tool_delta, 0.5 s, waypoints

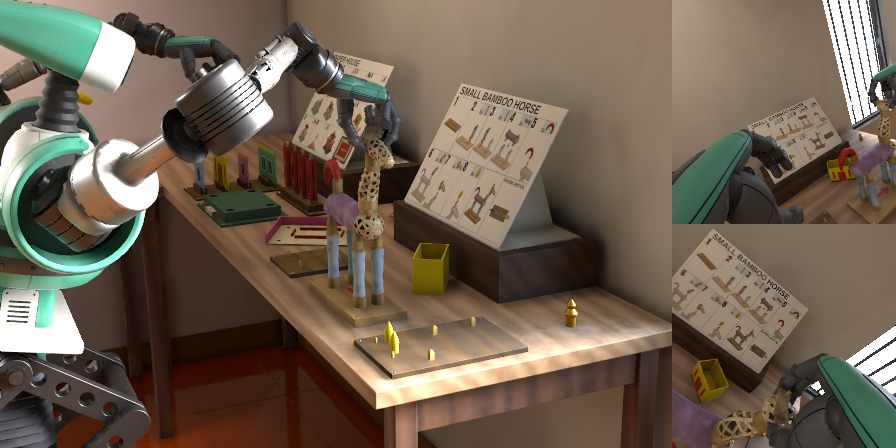R 50 330 1613, 18 98 8, 91 -20 37, 26, tips 15 26 124, 24 68 125, 6 67 125, -10 43 56, -22 41 51. L -235 272 1937, 46 83 -32, -89 44 -12, 39, tips 15 -20 124, 24 -74 125, 6 -74 125, -10 -41 66, -21 -39 60. Base. Camera 635, -1 28 96, 100 3 0

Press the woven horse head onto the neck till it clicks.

R500500497501499500518t500488500i500510500m500511501r500499502l500500502 L500500501500500500499t500499500i500500500m500501500r500500500l500500500 B500500500
